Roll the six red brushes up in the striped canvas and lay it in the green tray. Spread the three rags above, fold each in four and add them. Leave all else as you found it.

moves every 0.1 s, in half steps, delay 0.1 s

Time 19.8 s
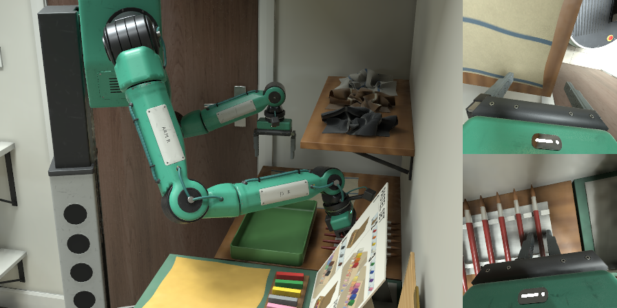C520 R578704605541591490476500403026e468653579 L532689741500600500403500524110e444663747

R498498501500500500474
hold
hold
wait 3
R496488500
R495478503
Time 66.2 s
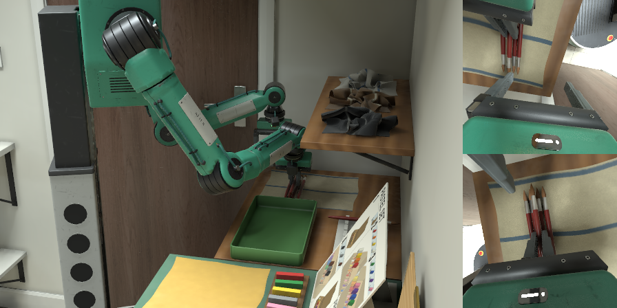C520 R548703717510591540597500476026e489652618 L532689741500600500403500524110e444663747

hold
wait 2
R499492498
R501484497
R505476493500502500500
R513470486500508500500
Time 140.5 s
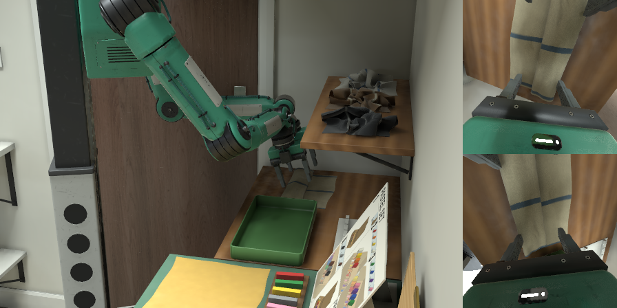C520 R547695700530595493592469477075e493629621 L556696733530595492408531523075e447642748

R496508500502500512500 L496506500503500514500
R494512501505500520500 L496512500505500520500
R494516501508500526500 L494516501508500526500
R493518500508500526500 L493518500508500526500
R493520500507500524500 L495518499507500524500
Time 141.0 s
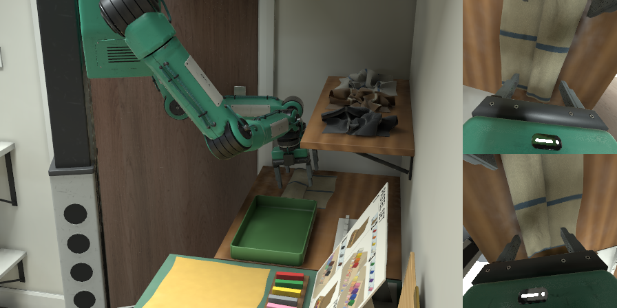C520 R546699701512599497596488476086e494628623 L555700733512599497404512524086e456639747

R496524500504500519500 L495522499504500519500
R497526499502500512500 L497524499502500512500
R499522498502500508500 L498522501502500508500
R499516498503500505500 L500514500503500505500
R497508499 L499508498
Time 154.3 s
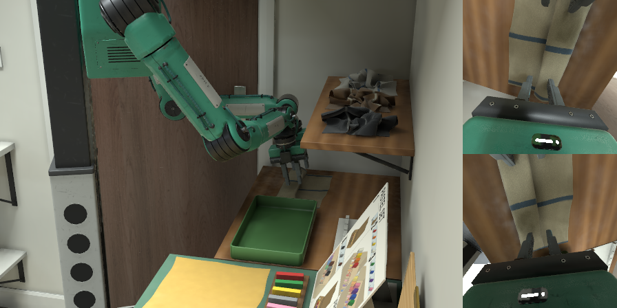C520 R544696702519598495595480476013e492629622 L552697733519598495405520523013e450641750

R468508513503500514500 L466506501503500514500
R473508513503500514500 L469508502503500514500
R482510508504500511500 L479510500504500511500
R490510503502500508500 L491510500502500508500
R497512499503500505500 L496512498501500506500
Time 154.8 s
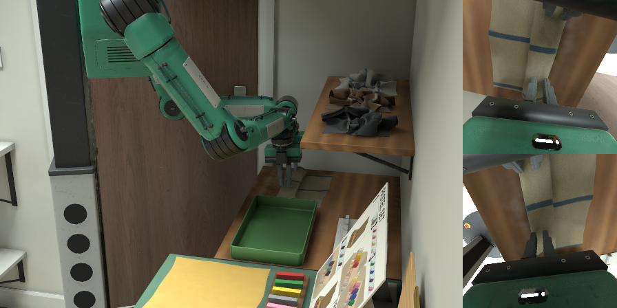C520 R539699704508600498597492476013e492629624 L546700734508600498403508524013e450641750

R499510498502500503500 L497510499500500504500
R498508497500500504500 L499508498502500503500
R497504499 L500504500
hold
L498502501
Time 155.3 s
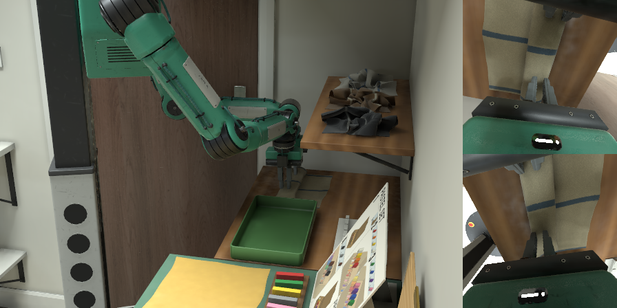C520 R539701704505600499597495476013e492629625 L546702734505600499403505524013e452641749

Le502500492
hold
hold
hold
R501504497 L502502499500500500500
R505504497 L505502497
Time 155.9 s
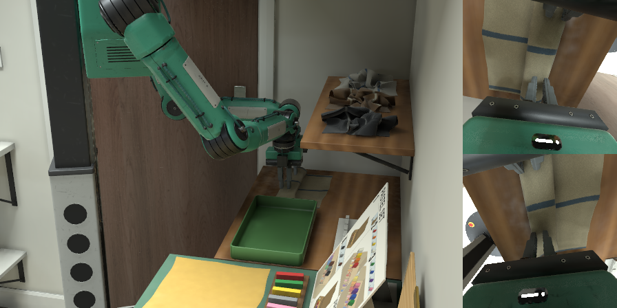C520 R539701704505600499597495476013e492629625 L546702734505600499403505524013e452641748

R511504496 L510502497
R513506495 L513504495
R513506495 L515504494
R513506495 L513504495
R513502495 L513500495
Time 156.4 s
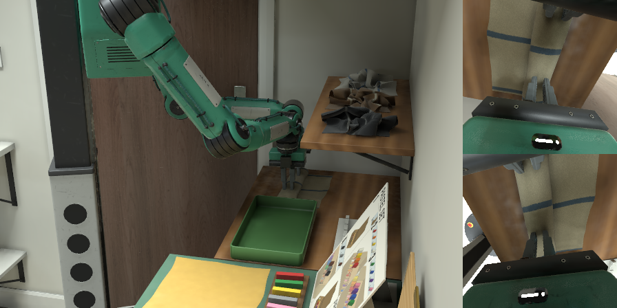C520 R542701703505600499597495476013e493628625 L550703733505600499403505524013e456639747

R513500495 L513500495
R516500496 L513500495
R516502496 L516500496
R516502496 L516500496
R513500495 L514500497
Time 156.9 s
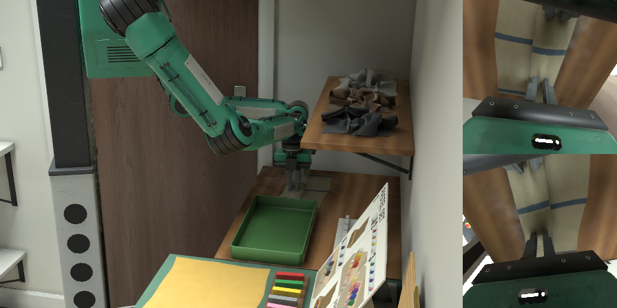C520 R546702702505600498597495476013e495627627 L554703732505600499403505524013e460638746

R513502495 L513500495
R513502495 L513500495
R511502496 L511502496
R509502495 L508502498
L505500497
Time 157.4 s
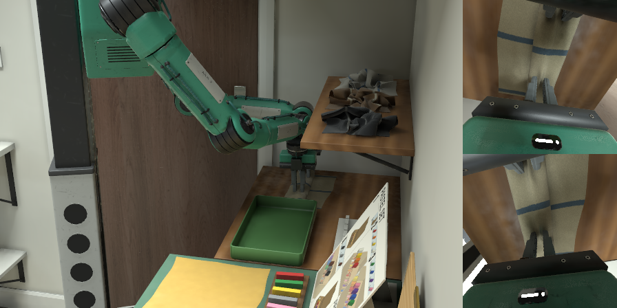C520 R550703702505600499597495476013e496626627 L558704731505600499403505524013e464636746

R501500497
hold
hold
hold
hold
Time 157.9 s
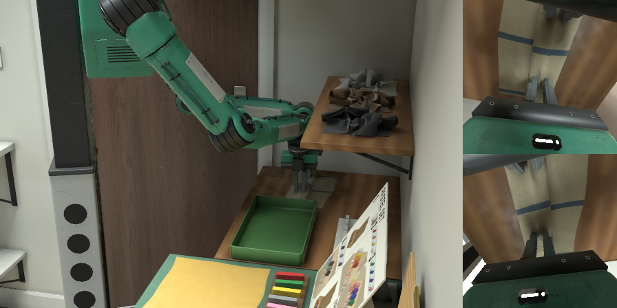C520 R550703701505600499597495476013e496626627 L558704731505600499403505524013e464636745

hold
hold
hold
hold
hold
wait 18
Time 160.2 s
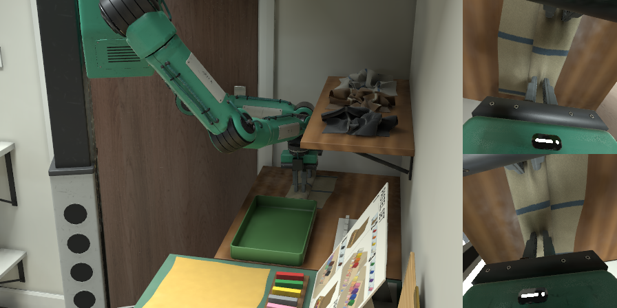C520 R550703701505600499597495476013e496626627 L558704731505600499403505524013e464636745

hold
hold
hold
hold
hold
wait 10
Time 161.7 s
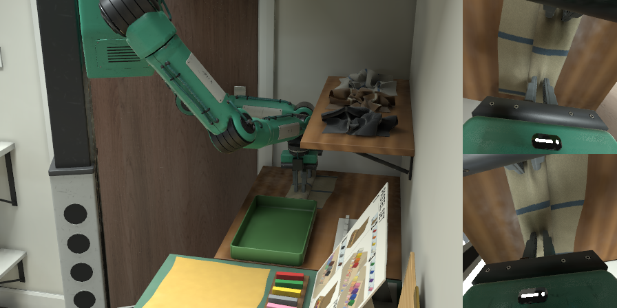C520 R550703701505600499597495476013e496626627 L558704731505600499403505524013e464636745

hold
hold
hold
hold
hold
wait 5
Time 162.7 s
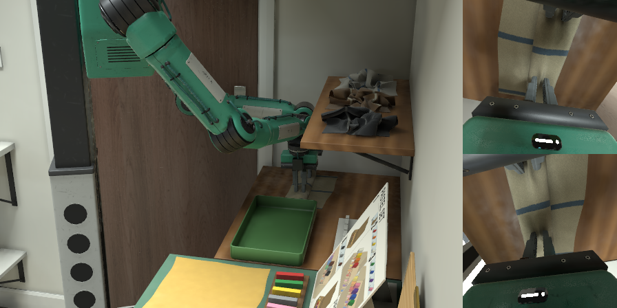C520 R550703701505600499597495476013e496626627 L558704731505600499403505524013e464636745

hold
hold
hold
hold
hold
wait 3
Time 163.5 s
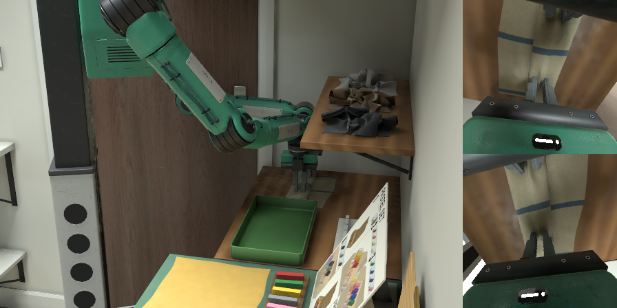C520 R550703701505600499597495476013e496626627 L558704731505600499403505524013e464636745

R502500499 L502500499
R505500497 L505500497
R511500496 L511500496
R515502494 L515500494
R517502493501500497500 L516500496499500498500
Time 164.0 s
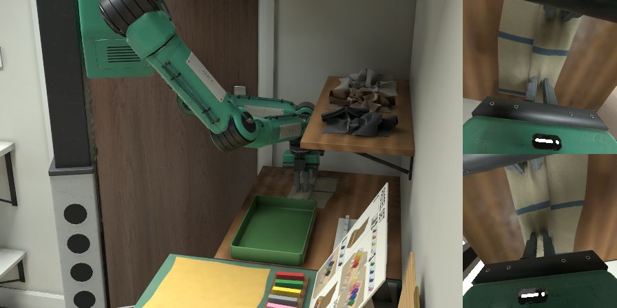C520 R553703701505600498597495476013e497625628 L560704730505600499403505524013e467635745

R515500494 L516498496
R515500494 L516500496
R515500494499500498500 L516500496
R518500495 L516498496501500497500
R518500495499500498500 L516498496
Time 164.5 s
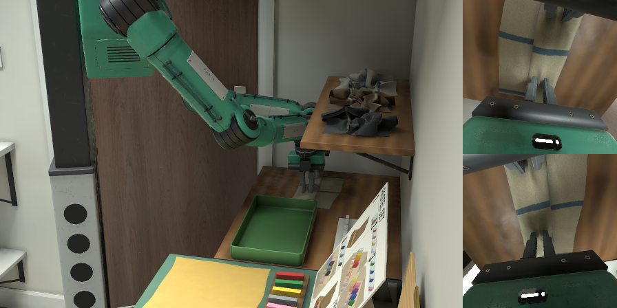C520 R557703700506600499597493476013e499624629 L565704729506600498403507524013e471633744

R517500493499500498500 L516500496
R515500494 L515500494499500498500
R515500494498500497500 L515498494498500497500
R516500496 L516500496500500496500
R516500496500500496500 L516500496
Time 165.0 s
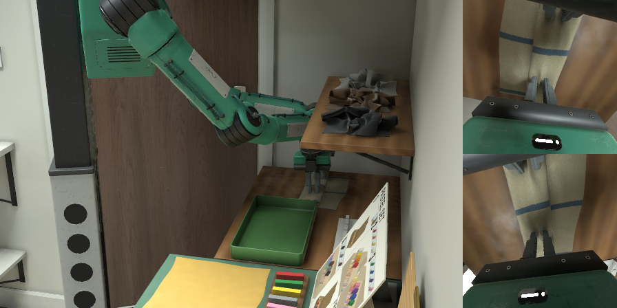C520 R562703698508600498597491476013e501622630 L569704728509600498403509524013e475630743

R516500496 L516498496501500497500
R513500495 L514498497499500498500
R510500497499500498500 L510500497499500498500
R503500498
hold
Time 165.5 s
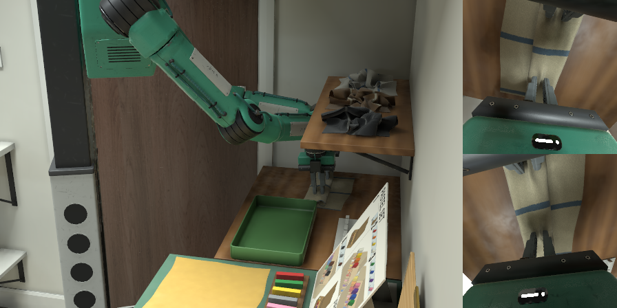C520 R565703698510599497597490476013e502621631 L573704727510599498403510524013e477628742

hold
hold
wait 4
R503494498500500500508 L503492498500500500508
R507486496 L508484498
R510482497 L511480496
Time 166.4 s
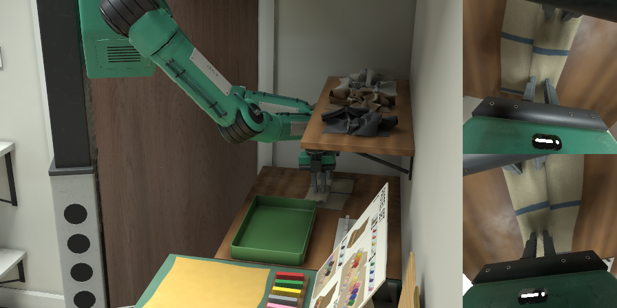C520 R566702697510599497597490476021e502621631 L573703727510600498403510524021e478628742

R508480498 L510480497
R503486498
L499494498
R497498499
hold
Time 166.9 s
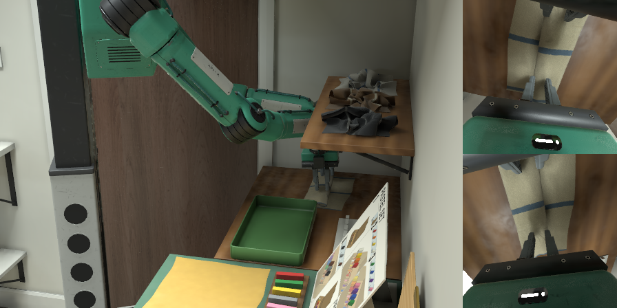C520 R567699697510599497597490476021e503620630 L575700727510599498403510524021e479627742

hold
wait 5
R491498500501500502500 L491498500501500502500
R485498502502500503500 L483498503502500503500
R475498505502500508500 L473498506502500508500
R469498506503500510500 L470498508503500510500
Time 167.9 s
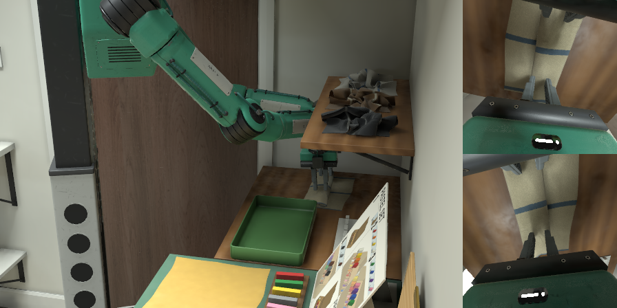C520 R565699698507600498597493476021e502621630 L572700727507600499403507524021e478628742

R466498508504500511500 L468498509501500511500
R469500506501500511500 L470500508501500511500
R480504505501500506500 L478504506
R489508501 L489508501
R497510499 L496510500
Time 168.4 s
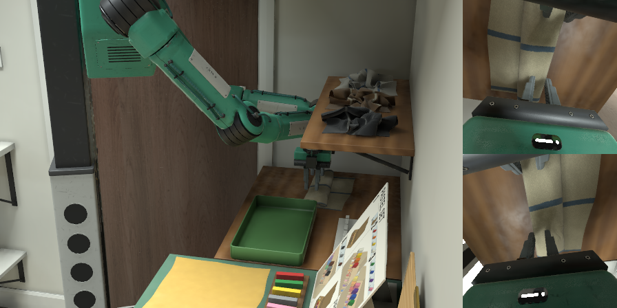C520 R559701699500600500597500476021e500622630 L566702729500600500403500524021e476629743

R497508499 L499508498
R497508499 L497508499
R497508499 L497508499
R500506500 L497506499
R499504498 L497504499
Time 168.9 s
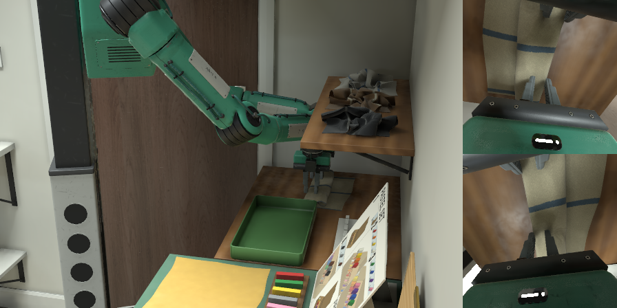C520 R559703699500600500597500476021e500622631 L566704729500600500403500524021e476629743

hold
hold
hold
hold
R497500499500500500494 L498500501500500500494
hold
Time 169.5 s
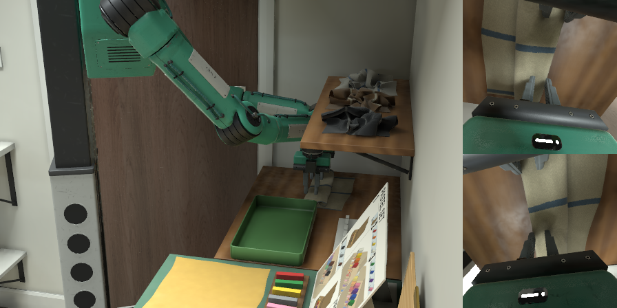C520 R559704699500600500597500476016e500622631 L566705729500600500403500524015e476629743

R497498499500500500494 L499498498500500500495
hold
R499500498500500500497 L497498499500500500497
hold
R499500498500500500497 L498498501502500499497
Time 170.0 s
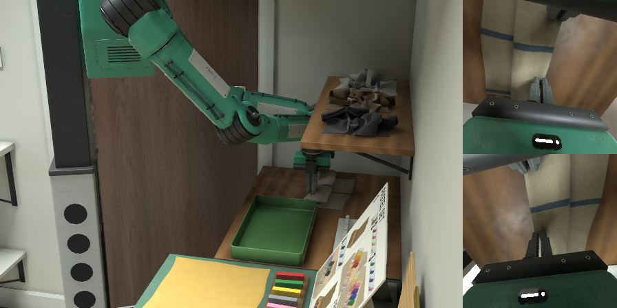C520 R559703699500600500597500476006e500622631 L566705729500600500403500524005e476629743

hold
hold
hold
hold
hold
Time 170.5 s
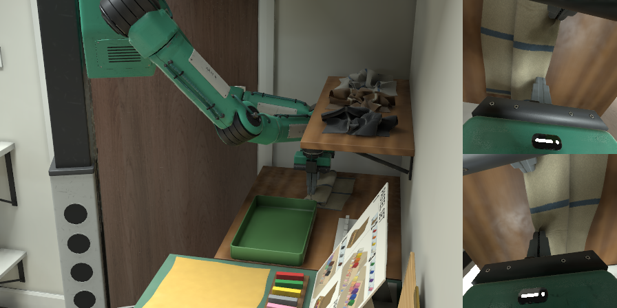C520 R559703699500600500597500476002e500622631 L567704729500600500403500524000e476629743

hold
hold
hold
hold
hold
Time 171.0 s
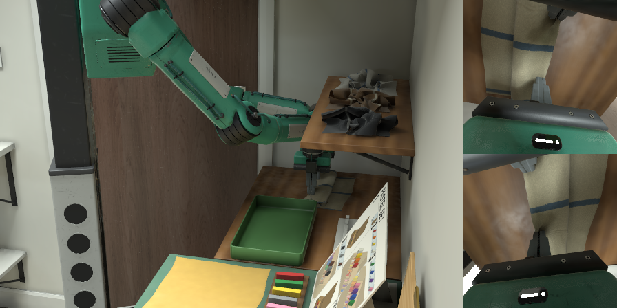C520 R559703699500600500597500476002e500622631 L566705729500600500403500524000e476629743

hold
L500496496500500500523
L501494490
L501492490
L501492490
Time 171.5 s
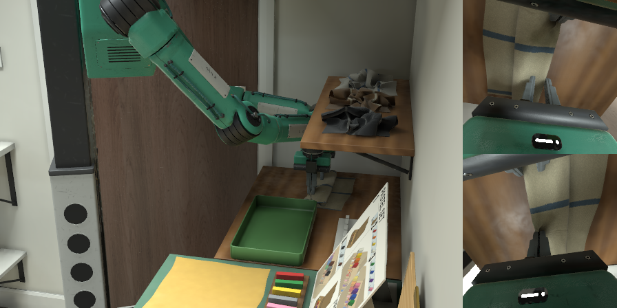C520 R559703699500600500597500476002e500622631 L567704728500600500403500524023e477629742

L500492493
hold
hold
hold
L497502499
L497504499
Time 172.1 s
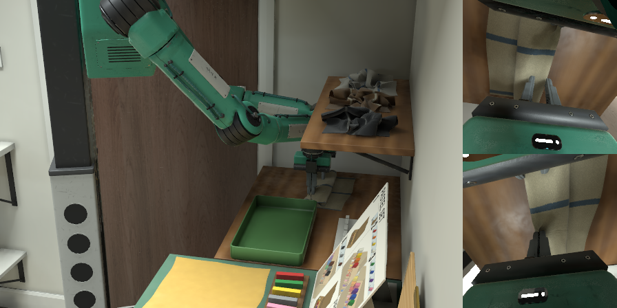C520 R559703699500600500597500476002e500622631 L567704727500600500403500524023e477629741

L498506501
L500504500
hold
hold
hold
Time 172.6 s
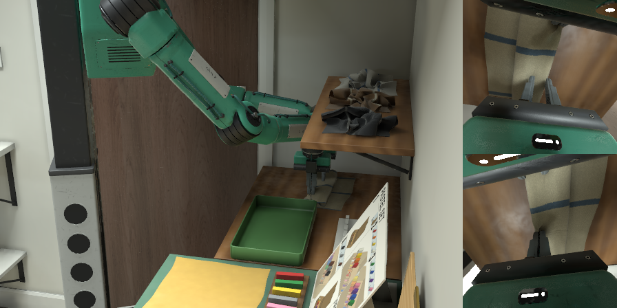C520 R559703699500600500597500476002e500622631 L567705727500600500403500524023e478628741

hold
L497500499500500500494
hold
L497498499500500500494
hold
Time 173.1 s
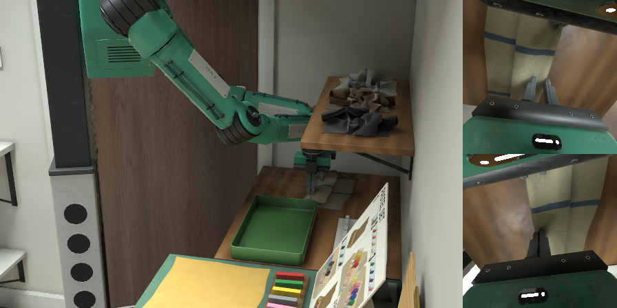C520 R559703699500600500597500476002e500622631 L567705727500600500403500524011e478628741

L497498499500500500497
hold
L498498501500500500497
hold
hold
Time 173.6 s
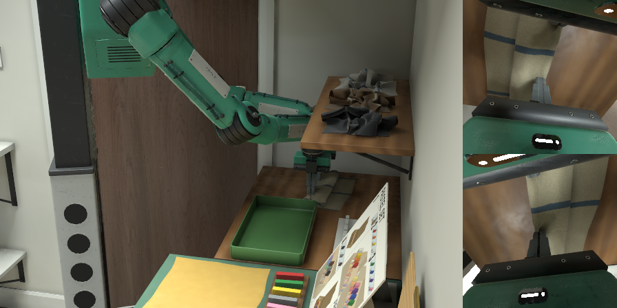C520 R559703699500600500597500476002e500622631 L567705727500600500403500524000e478628741

hold
hold
hold
hold
hold
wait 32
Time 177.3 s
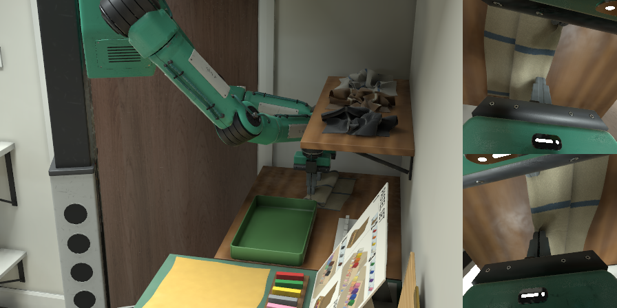C520 R559703699500600500597500476002e500622631 L567705727500600500403500524000e478628741

hold
hold
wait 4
R497498499499500498500 L497496499499500498534
R496494500498500497500 L497492499500500496500
R494492501499500494500 L496488500499500494500
